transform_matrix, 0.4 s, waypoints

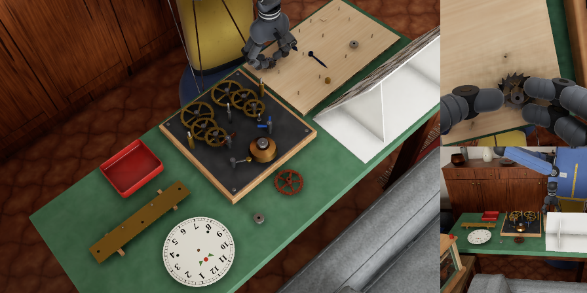R 518 -68 851, -1 0 -100, -5 -100 0, 18, tips 0 -21 159, 15 19 160, -15 20 160. Camera 1396 -490 1929, -52 13 -84, 39 91 -10
matrix: 0.999 -0.052 -0.006 0.518 -0.052 -0.999 -0.002 -0.068 -0.006 0.002 -1.000 0.851; gripper: 0.018; thumb: 0.000 -0.021 0.159; index: 0.015 0.019 0.160; middle: -0.015 0.020 0.160

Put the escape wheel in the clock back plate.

matrix: 0.999 -0.052 -0.003 0.517 -0.052 -0.999 -0.002 -0.068 -0.003 0.002 -1.000 0.845; gripper: 0.019; index: 0.015 0.020 0.160
